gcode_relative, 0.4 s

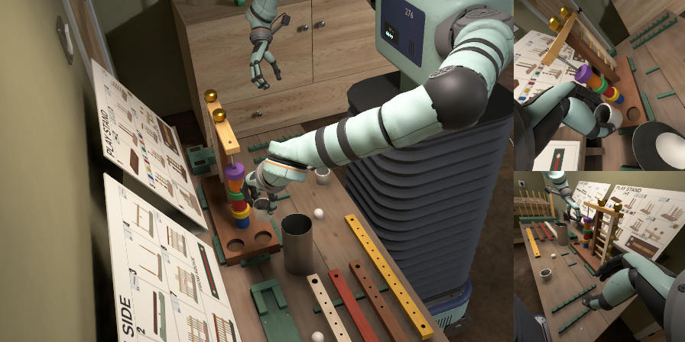R 348 -209 202, -29 50 -82, 87 50 0, 40, tips 13 13 104, 18 66 105, 3 66 105. L 519 224 171, 0 1 -100, -45 89 0, 33, tips 13 -16 104, 18 -62 105, 3 -61 105. Base. Camera 691 941 882, -18 -75 -64, -95 30 -9

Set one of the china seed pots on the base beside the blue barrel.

T1 G91 G1 X-0.3 Y0.4 Z0.0 A0.0 B0.0 C0.0 S40.1
T2 G91 G1 X44.4 Y1.3 Z-27.6 A0.3 B0.1 C-4.8 S19.0
